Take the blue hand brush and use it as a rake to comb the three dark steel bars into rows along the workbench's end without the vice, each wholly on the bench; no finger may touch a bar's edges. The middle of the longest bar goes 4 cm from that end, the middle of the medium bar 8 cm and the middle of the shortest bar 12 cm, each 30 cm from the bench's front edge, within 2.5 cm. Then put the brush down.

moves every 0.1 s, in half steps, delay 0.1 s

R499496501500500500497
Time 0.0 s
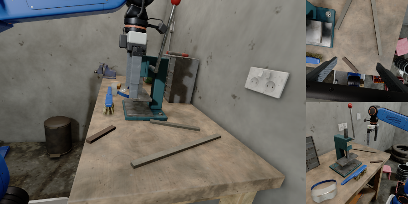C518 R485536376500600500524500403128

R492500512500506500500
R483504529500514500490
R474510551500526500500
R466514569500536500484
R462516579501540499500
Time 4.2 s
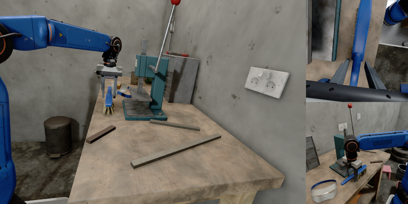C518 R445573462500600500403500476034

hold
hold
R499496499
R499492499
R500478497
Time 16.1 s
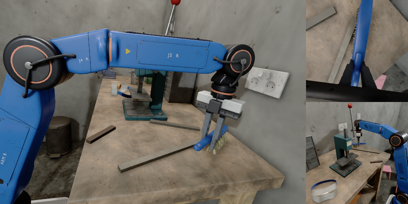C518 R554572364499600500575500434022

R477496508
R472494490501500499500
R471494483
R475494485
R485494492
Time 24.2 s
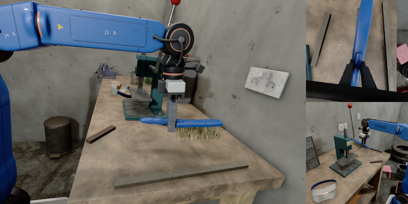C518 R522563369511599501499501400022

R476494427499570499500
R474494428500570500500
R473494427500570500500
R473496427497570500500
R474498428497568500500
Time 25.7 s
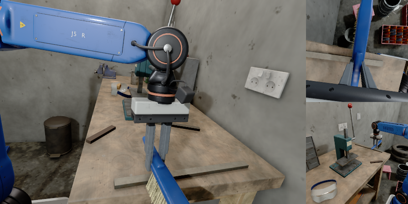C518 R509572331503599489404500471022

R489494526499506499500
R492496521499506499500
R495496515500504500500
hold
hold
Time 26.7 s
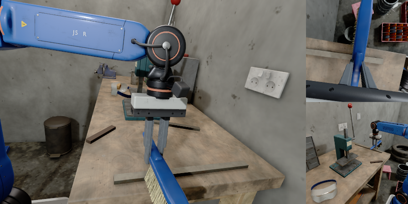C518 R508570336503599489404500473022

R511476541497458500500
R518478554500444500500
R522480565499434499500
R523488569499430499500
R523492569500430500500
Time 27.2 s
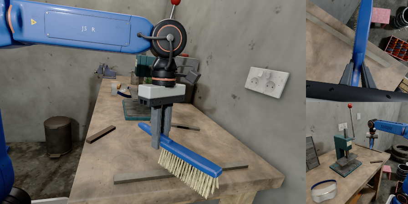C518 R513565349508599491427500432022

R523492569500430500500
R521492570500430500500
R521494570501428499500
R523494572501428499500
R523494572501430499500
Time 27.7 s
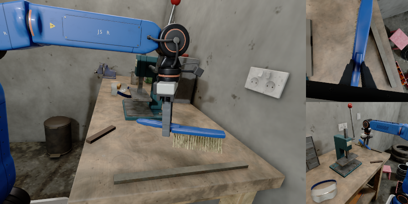C518 R519565367511599498484500401022

R520494572500430497500
R520494572501428499500
R519492570501428499500
R521494570500430500500
R521494570501430499500
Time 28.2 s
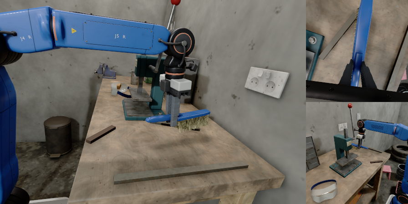C518 R525564385510599505548500412022

R520494572501428499500
R519494570501428499500
R519498567501430499500
R517504563501436499500
R515508557501442499500
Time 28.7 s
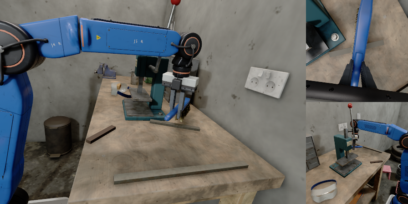C518 R531564403505599510591500459022

R511510544501456499500
R507508529503470500500
R502504514503484500500
hold
hold
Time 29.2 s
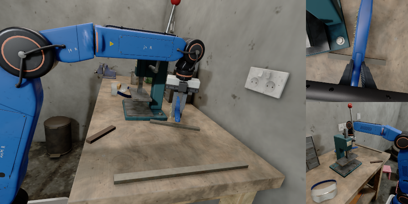C518 R534568411501599511599500489022

hold
R499494501
hold
R499500501
R497510500
R497518500
R497520500
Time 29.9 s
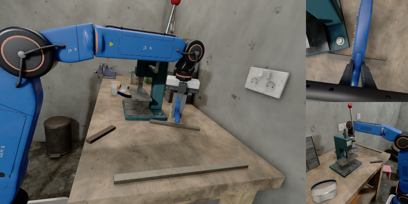C518 R534569411501599512599500488022

R499512490
R495502472
R493496454503500500500
R492494447
R492496445
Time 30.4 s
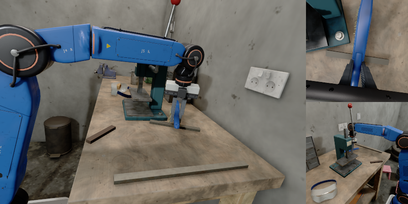C518 R533573406501599512599500488022

R491494446
R494494446
R494494446
R491494446499500499500
R491494446
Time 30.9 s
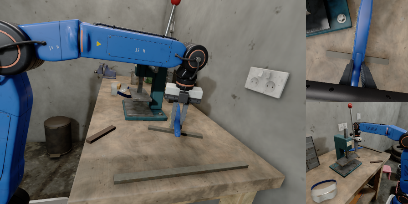C518 R532573392501599513599500488022

R492494447
R494496446
R492494445
R492494445
R492496447499496501500
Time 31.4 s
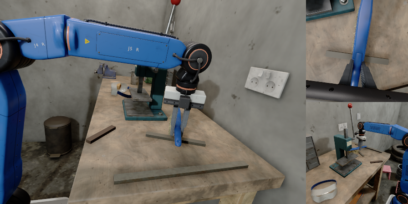C518 R530573377502599512599500489022

R495496447499490501500
R496496446500484500500
R499494446500480500500
R502494446500478500500
R505496446500478500500
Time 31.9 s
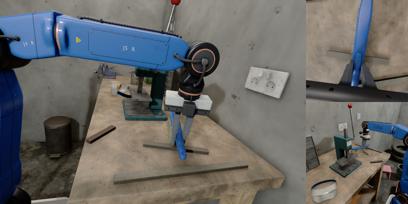C518 R529573363500599512600500499022

R505496446499478499500
R506496448499480499500
R507494455500482500500
R507494463500484500500
R505494476500490500500
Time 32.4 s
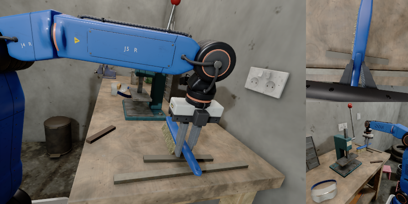C518 R531573349498599512598500519022

hold
hold
hold
hold
hold
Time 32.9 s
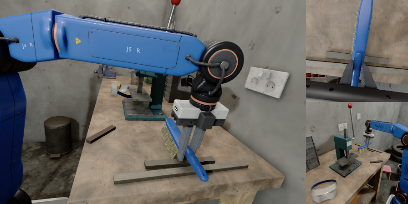C518 R532573346497599512597500523022

R497496503
hold
hold
hold
R495482507
R491472511
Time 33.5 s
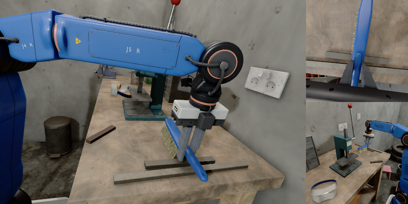C518 R532573346497599512597500523022

R475466512500504500500
R456468511500508500500
R429470511499514499500
R408476512499520499500
R393480514497524500500
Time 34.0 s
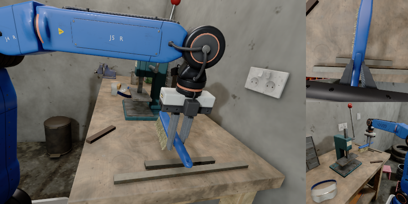C518 R521566349499599510599500515022

R389486516499524501500
R388490517497524503500
R388490514497524503500
R388490514496526501500
R386490515497526500500
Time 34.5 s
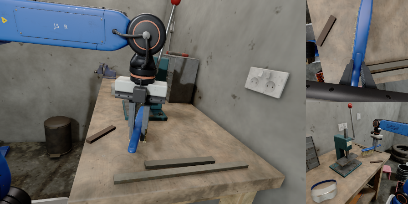C518 R492565353500600506600500493022

R388490517499524501500
R388490517499524501500
R388490514497524503500
R388490514497524503500
R393498514498522504500
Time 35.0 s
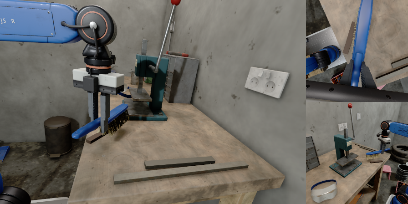C518 R463563357501600502595499470022

R402504515500522503500
R423510511500516503500
R447512508501510501500
R473508506501506501500
hold
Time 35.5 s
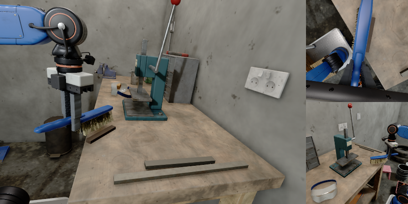C518 R443567359500600500590500456022

hold
hold
R499506501
R499516501
R500520503
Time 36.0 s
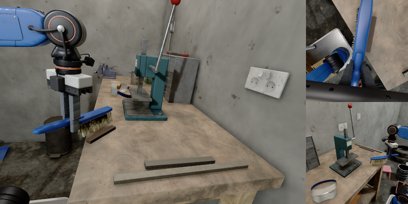C518 R443568360499600500590501456022

R504518502
R519510491501496499500
R537500482501490499500
R550494478500480497500
R556496475499472499500
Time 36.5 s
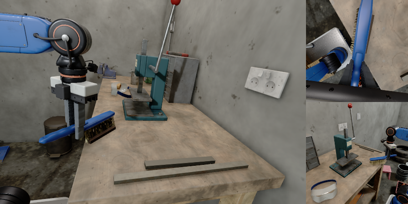C518 R449572357499600501592501460022

R557496477499468499500
R560496480500466497500
R560496485500466497500
R561496490500466497500
R563496494499468499500
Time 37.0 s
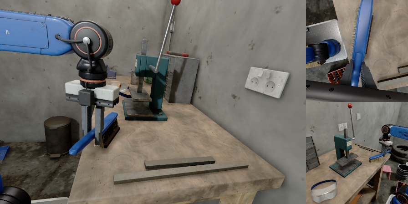C518 R464572352499600501600501490022

R562496500499472499500
R562496505501484499500
R562496508
R562496511
R560496512
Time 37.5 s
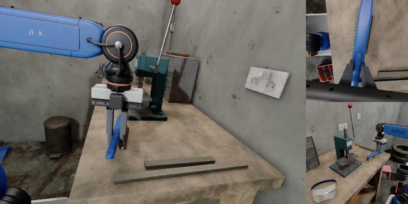C518 R481572352499600500600501507022

R560496512
R560496512500504497500
R546496512501518499500
R528494512501534499500
R514494512501544499500
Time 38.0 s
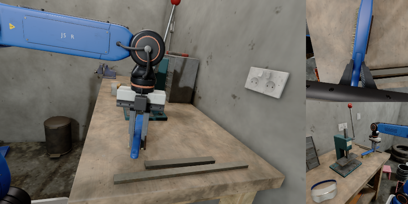C518 R496572355500600500600500498022

R508494512501548499500
R508494509503550500500
R510496507503550500500
R510496507500550500500
R510496507500550500500
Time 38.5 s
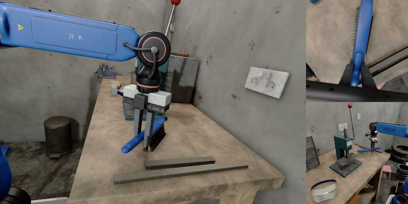C518 R499572357500600501589500455022

R510494505501550499500
R511494503501550499500
R511494503501550499500
R513496502501550499500
R511496500501550499500
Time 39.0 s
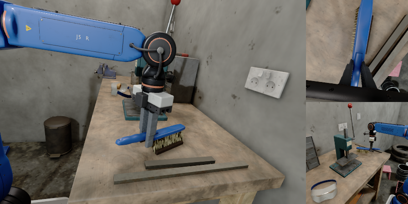C518 R502572358500600500559500419022

R510496499501548499500
R509494497500542500500
R506494497499534499500
R503494500500520497500
hold
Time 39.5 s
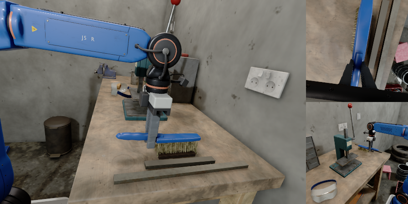C518 R505572357500600500525500403022

R497484511
R493474522
R490472531499502499500
R489478535
R488484543
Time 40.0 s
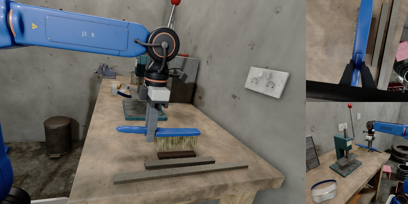C518 R504568362500600500523499403022

R485490549
R487494545
R490498534
R494498520
hold
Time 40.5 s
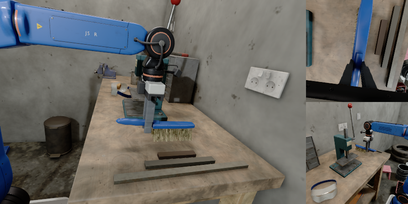C518 R502568372500600499523499403022

hold
hold
R497506500
R499516501
R499520501
R499518501500500500536
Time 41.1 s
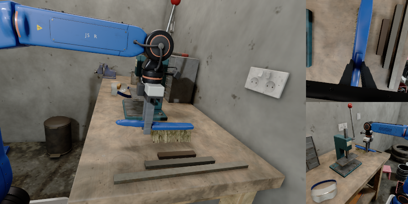C518 R502570372500600500523500403022

hold
R499500501
hold
hold
hold
